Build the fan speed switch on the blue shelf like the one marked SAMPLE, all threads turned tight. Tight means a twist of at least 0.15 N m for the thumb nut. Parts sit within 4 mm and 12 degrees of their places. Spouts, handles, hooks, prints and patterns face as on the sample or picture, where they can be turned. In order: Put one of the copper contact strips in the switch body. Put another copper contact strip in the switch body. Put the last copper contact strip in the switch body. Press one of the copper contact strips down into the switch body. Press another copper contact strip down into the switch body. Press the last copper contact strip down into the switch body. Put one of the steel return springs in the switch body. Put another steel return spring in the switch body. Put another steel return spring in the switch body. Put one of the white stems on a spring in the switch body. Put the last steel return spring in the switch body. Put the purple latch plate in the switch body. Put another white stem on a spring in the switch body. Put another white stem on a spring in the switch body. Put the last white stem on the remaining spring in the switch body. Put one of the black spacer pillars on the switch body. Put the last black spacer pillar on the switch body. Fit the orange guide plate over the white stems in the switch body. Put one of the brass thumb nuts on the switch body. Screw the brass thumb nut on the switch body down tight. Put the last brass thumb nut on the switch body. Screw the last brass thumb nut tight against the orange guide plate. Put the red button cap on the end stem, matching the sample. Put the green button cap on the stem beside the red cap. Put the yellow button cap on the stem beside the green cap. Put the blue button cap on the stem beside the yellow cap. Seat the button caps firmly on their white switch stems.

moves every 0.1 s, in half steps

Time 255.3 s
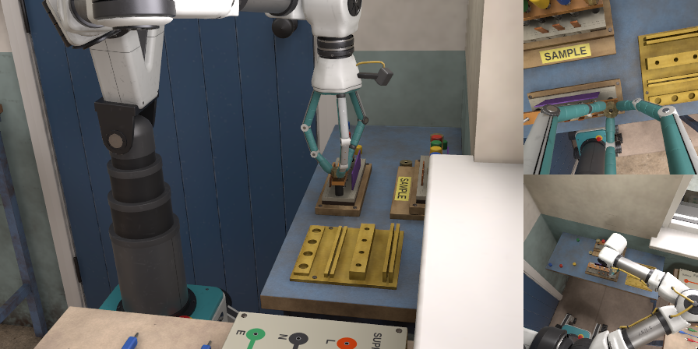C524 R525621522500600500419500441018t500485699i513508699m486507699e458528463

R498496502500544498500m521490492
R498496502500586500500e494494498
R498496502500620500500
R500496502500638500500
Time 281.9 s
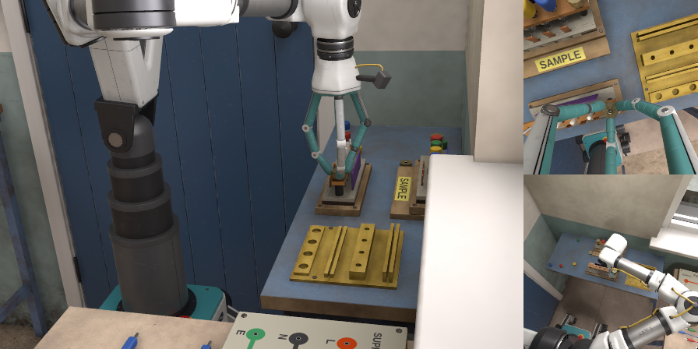C524 R525621521500600500413500451018t500484699i513507699m486508699e457531462

R498496504500636500500
R498498504500644500500t500512496i485493494m516490494
R498498504500646500500t500514495i482492493m518489492e498498500
R498498502500646500500t500515495i480492492m519487492
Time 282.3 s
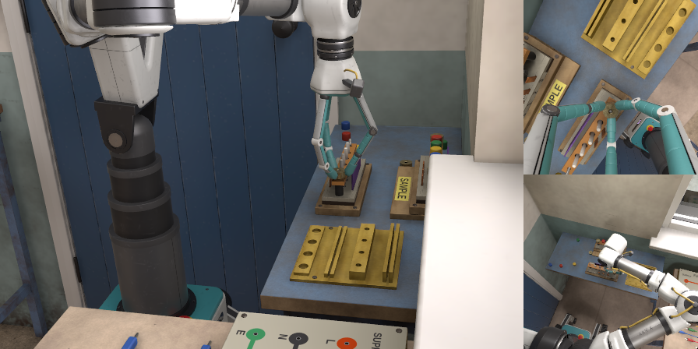C524 R525621521500600500405500531018t500484699i513506699m487509699e458530463

R498496502500646500500t500516494i478491491m520486491e496494500
R500496504500646500500
R500496504500646498500e496492500
R500496504500646498500
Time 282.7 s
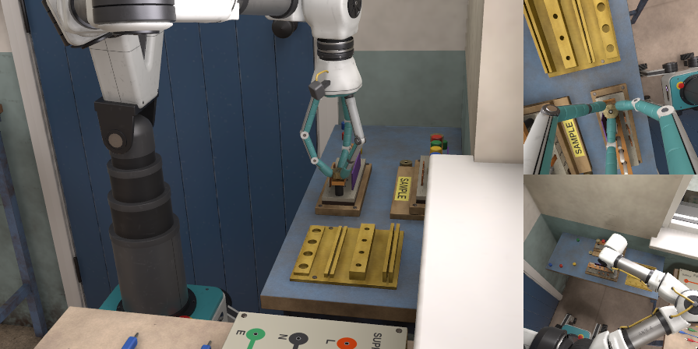C524 R525621521500600500456500590017t500485699i513507699m487509699e458529463

R500496504500646500500t500515495i479492491
R500496502500646500500e498496500
R500496502500646500500
R500496502500646500500i478492491e496492500
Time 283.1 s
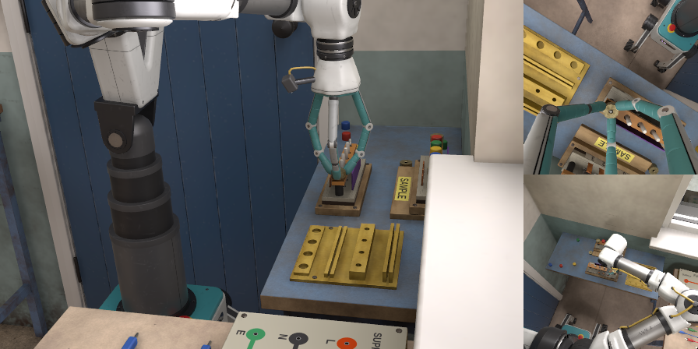C524 R525621521500600500533500594018t500485699i513507699m487509699e458528463

R500496502500646500500
R500496502500646500500e496492500
R500496502500646500500
R500496502500646498500i478493491
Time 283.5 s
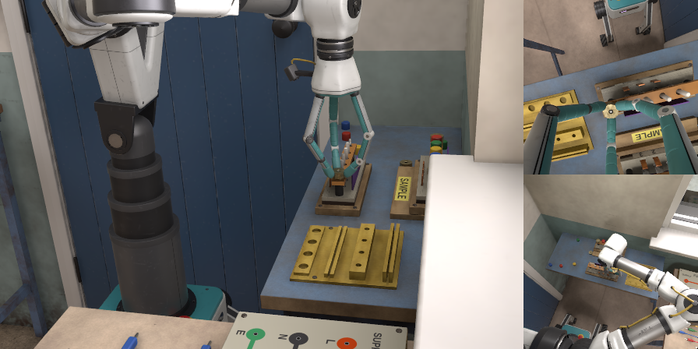C524 R525621522500600500591500542018t500485699i513507699m487509699e458527464

R500496502500646498500e496494500
R500496502500646498500
R500496500500646500500
R500496500500646500500e498496500
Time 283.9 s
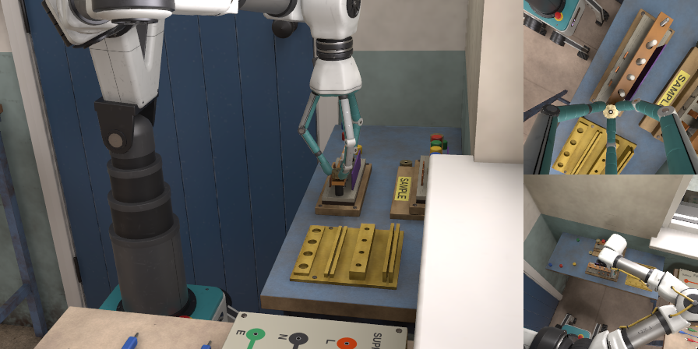C524 R525621522500600500597500474018t500485699i512507699m487509699e458526464

R500496500500646500500
R498496500500646500500i477494491e494488500
R498498500500640500500
R498496500500602500500
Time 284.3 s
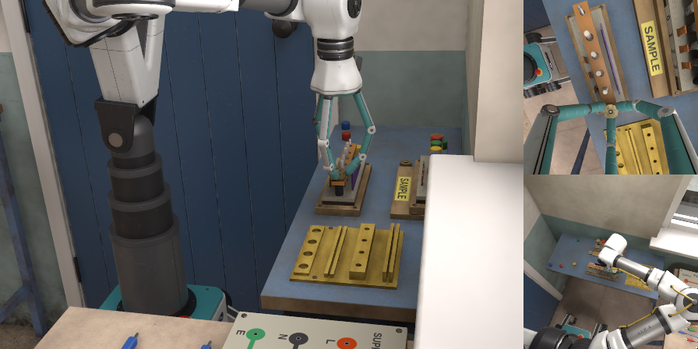C524 R526621522500600500541500409018t500485699i512508699m487508699e458525464

R498496500500560500500
hold
hold
Ri480490492m523490491
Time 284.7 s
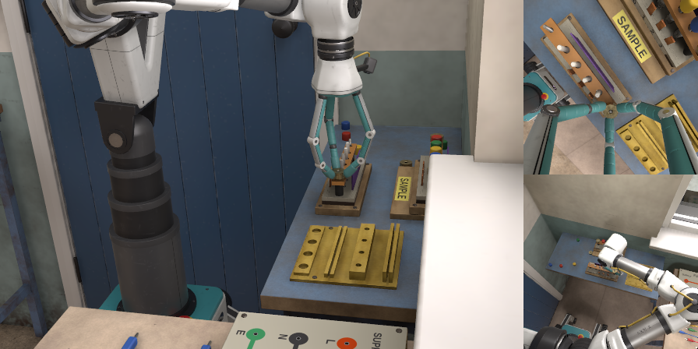C524 R526621522500600500516500401018t500485699i511510699m485506699e458524464

hold
Ri481489492m523492491
hold
Ri481488492m524493491
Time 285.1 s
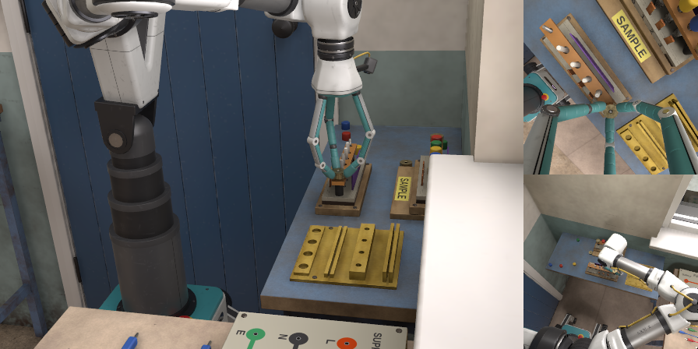C524 R526621522500600500515500401018t500485699i511510699m486506699e458524464

Rt500511496i485491494m518494493
Rt500504499i495497498m506498498
Rt500499500i500501500m499500500
Rt500499500i501501500m499500500
Rt500499500i501502500m498501500
R498498502t500499500i501502500m498501500
hold
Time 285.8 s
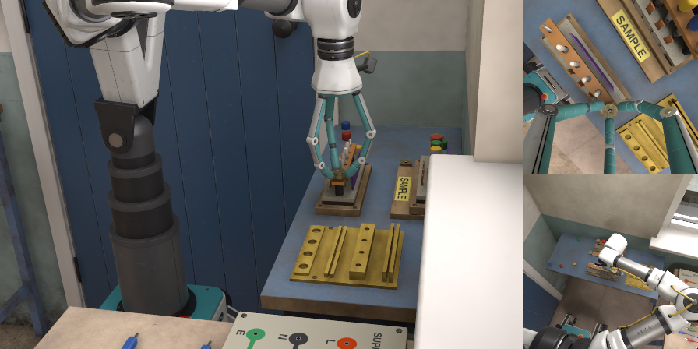C524 R526621521500600500516500401024t500482699i513511699m483508700e458524464

Rt500499499
Ri501500500
hold
R498496504500498500500t500500501i502500500m500501500
R498490504500486500500i502499500m500502500
R498484504500468500500t500499501i503499500
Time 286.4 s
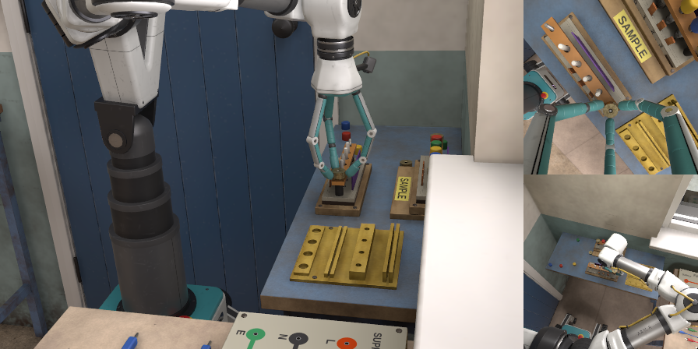C524 R525621521500600500517500402026t500481699i515511699m482509700e458524464

R498484502500434500500e494498498
R498488502500402500500e494504496
R500492502500378498500e494506496
R500496502498368498500e496508496
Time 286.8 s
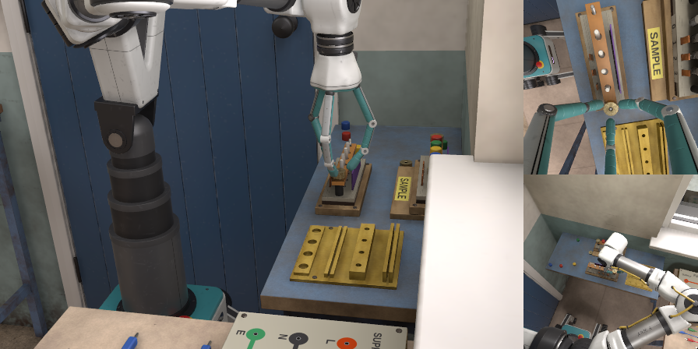C524 R525619522500600500565500424028t500480700i517511699m482510700e457524464

R500498502498362500500
R498498502498362500500
R498498502500360500500e496510496
R498498502500362500500
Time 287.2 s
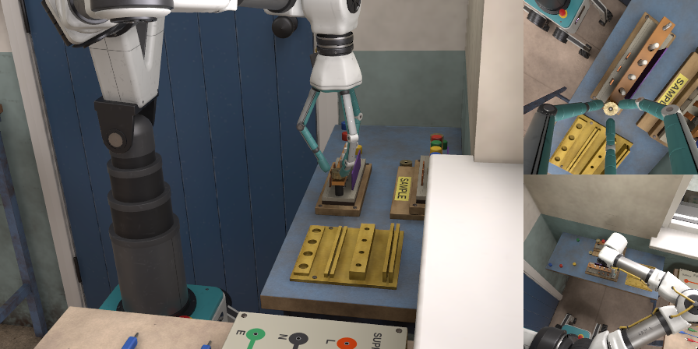C524 R525619521500600500598500480028t500480700i517511699m482510700e457526464

R498496504500360500500
R498496504498362500500e498512496
R498498502498360500500
R498498502498362500500e500510498
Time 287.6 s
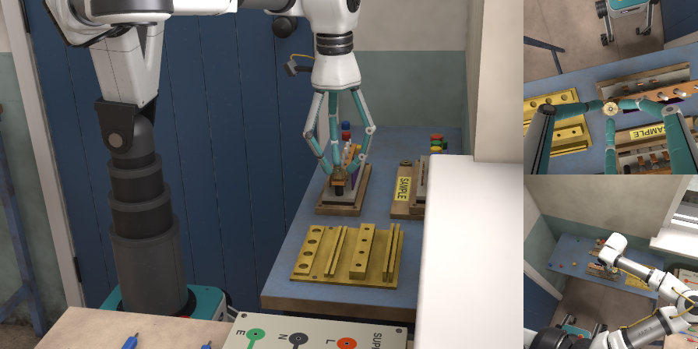C524 R525619521500600500579500561028t500480700i517511699m482510700e457527463

R498498502500360500500
R500498502500362500500e498506498
R500498502500362500500
R500498502498362500500
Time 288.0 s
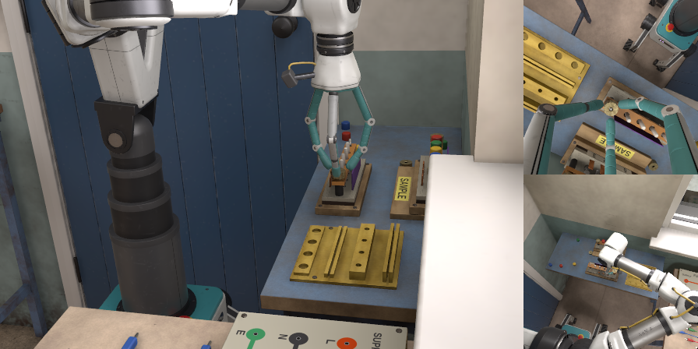C524 R525619521500600500516500599028t500480700i517511699m482510700e457528463

R500498504498360500500e500508498
R498498502498360500500
R498498502500360500500e496502498
R498498502500360500500
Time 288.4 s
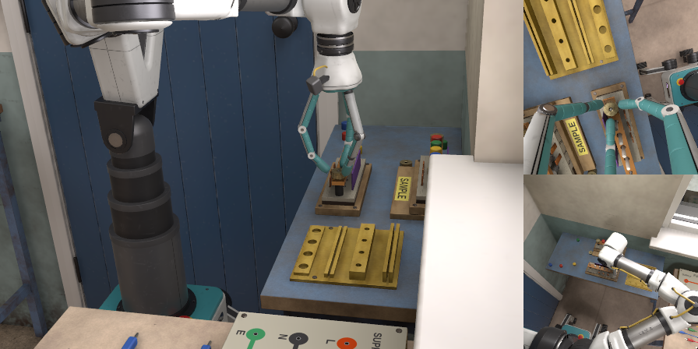C524 R525619521500600500443500582028t500480700i517511699m482510700e457529463

R498496502500362500500
R500496504500362498500
R500498502500362498500e496506498
R498498502500360498500
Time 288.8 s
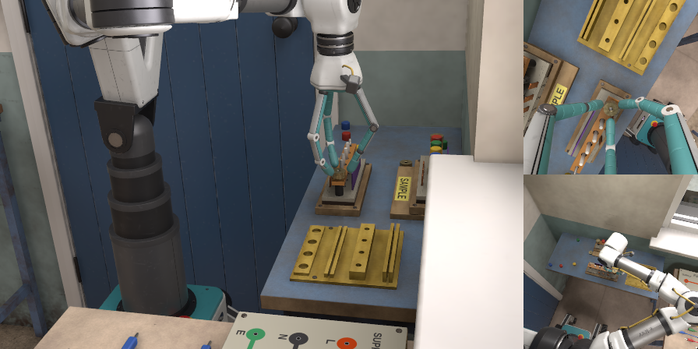C524 R525619521500600500405500530028t500480700i517511699m482510700e457530462

R498498502498360500500
R498498504498366500500
R498506504498390500500e498510496
R500512504500420500500
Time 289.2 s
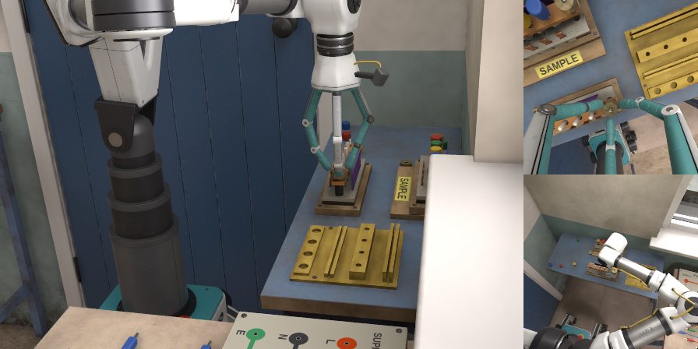C524 R525620521500600500411500454028t500480700i517511699m482510700e457531462

R498512502500452500500
hold
hold
hold
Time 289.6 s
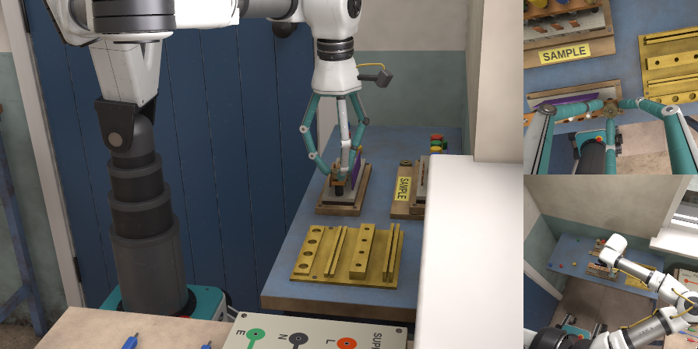C524 R525621521500600500419500441028t500480700i517511699m482510700e457532462

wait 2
Rt500509500i492495500m508496500
hold
Rm507496500
Rt500511499i492495500m508495499
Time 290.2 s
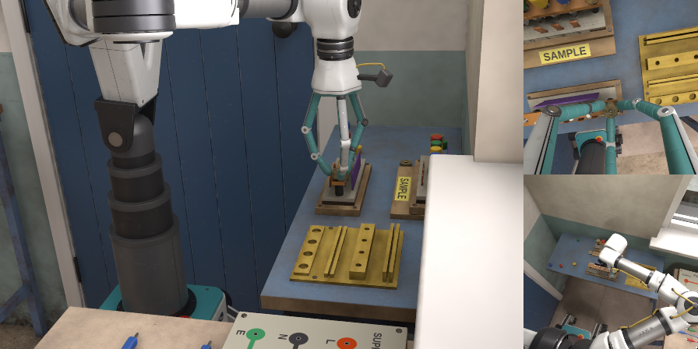C524 R525621521500600500419500441020t500484701i514508700m486508701e457532462

Rt500515497i488492498m512493497
Rt500517496i486491497m516491495
Rt500520493i483489494m518489493
Ri483488493
Rm518488493
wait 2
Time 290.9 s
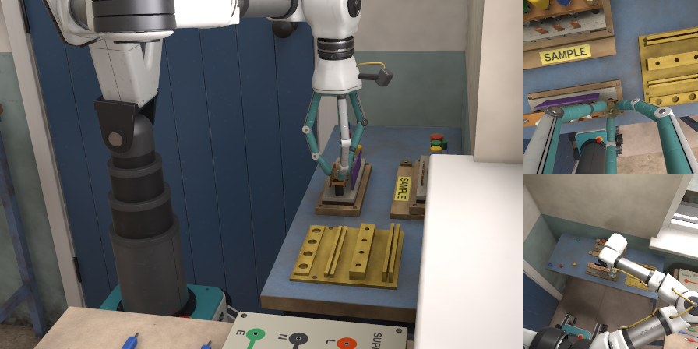C524 R526621522500600500419500441017t500486701i513508702m486509701e457532462

R496500502500542500500
R496500502500586500500e496498498
R496500502500622500500
R496500502500636500500
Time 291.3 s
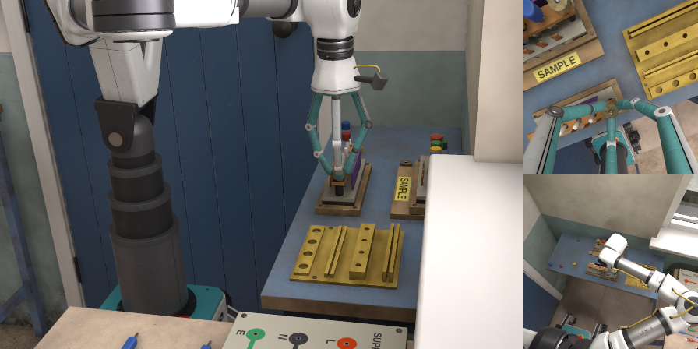C524 R526621521500600500407501463017t500486701i514507702m487509701e457532462

R498500502500640500500e498498498
R498500502500642500500
R498500502502642500500e498496500
R498500502502644500500
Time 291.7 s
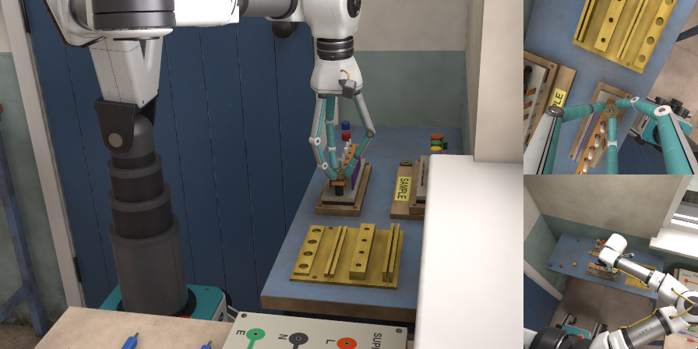C524 R526621521501600500411501545017t500487701i515505702m489511701e457531462

R496500502502644500500e496496500
R496500502500636500500
R496500502500600502500
hold
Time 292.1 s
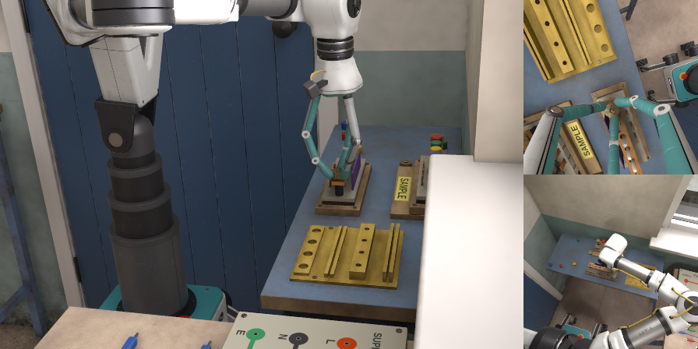C524 R526621521501600500463500593018t500487701i517502702m491513701e457530462

hold
R494498504
R494498504500504500500
hold
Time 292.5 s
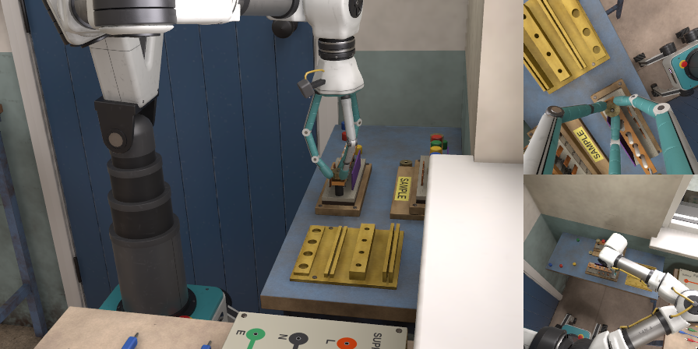C524 R526621521500600500473500596018t500487701i518501702m493513701e458530463

hold
hold
Rt500489500i503502500m495503500
Rt500491499i504503500m491505500
Rt500492498i505503500m489506500
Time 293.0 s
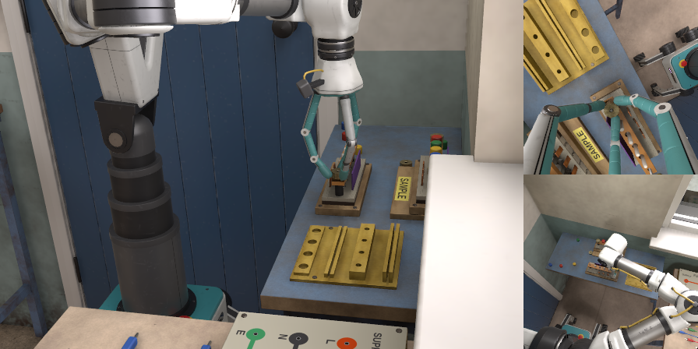C524 R525621522500600500474500597026t500480700i519502701m490515700e457530462

Rt500493499i503503500m492503500
Rt500499500i498504499m498496500
Rt500502500i496504498m501493499
Ri496504498m501493499
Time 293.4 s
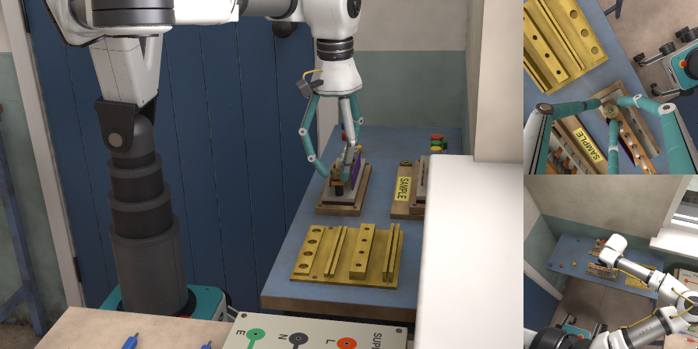C524 R525621521500600500474500597031t500477699i520507701m483514700e457530462

Rt500503500
hold
hold
Ri500501500
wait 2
R500482504500498500500t500494500i505503500m495502500
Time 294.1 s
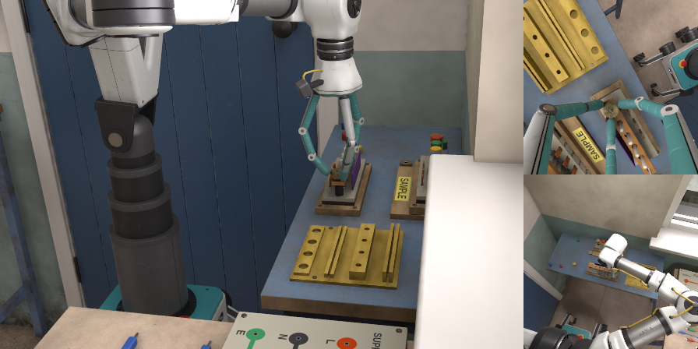C524 R525621522500600500474500597028t500480699i518510699m483511700e457530463

R502464506500496500500t500493500i506504500m494503500
R512448516498486502500e512472512
R525446531496472506500
R547464551494450508500
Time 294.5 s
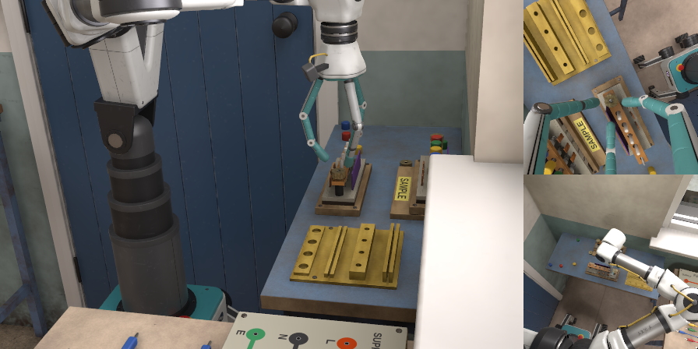C524 R528614524499600499465500594041t500473700i523514699m477513700e460527464

R562488570492432512500
R570512580492418514500e616494579
R574524584492412516500e622502589
R574528586492410516500
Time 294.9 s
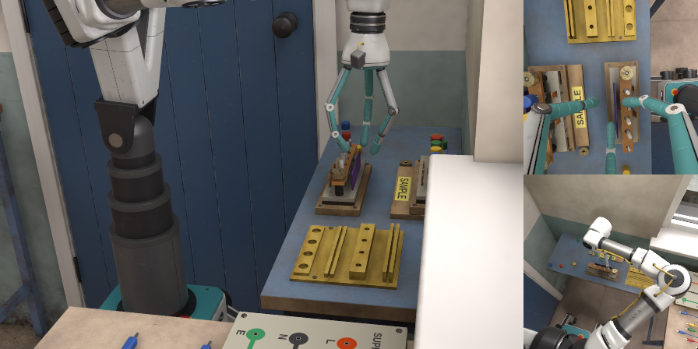C524 R539616535492599493429500570041t500473700i523514699m477514700e477524476

R572530586492410514500
R572530586490408514500
R570530584490408514500e591528606
R572530586490408514500e583524612
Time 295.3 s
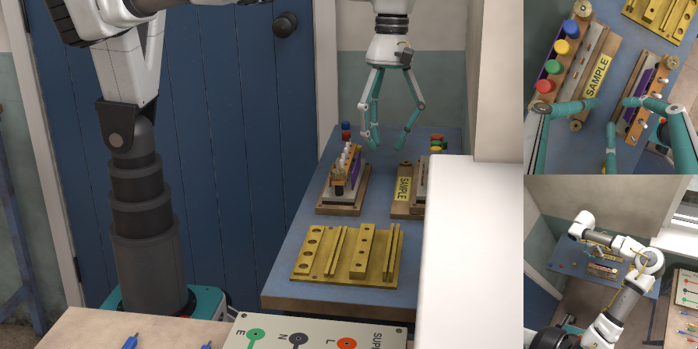C524 R550621548490598483404495527041t500473700i523514699m477514700e494528493

R572530586492410514500
R566534578492418514500
R556536565494430510500
R539540543496450508500
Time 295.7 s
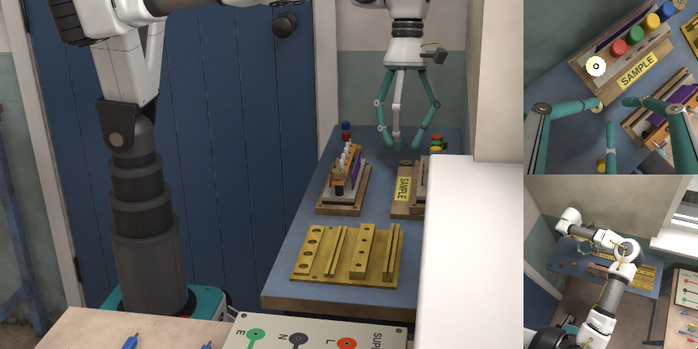C524 R560626558491597476401488489041t500473700i523514699m477514700e505533510

R521540523498470504500
R508530508
hold
R500504502500498498500
